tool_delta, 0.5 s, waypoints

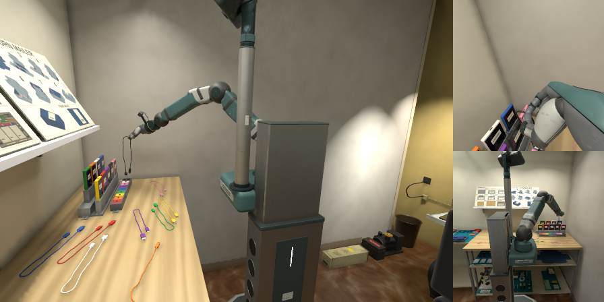R -535 198 1200, -74 61 -28, -36 0 93, 0, tips 18 40 106, 19 50 107, 7 45 63. Base. Camera 501, 1 20 98, 100 -3 0

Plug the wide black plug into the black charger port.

R471522459493500504501t501510495i502492494m500499501 B500500500
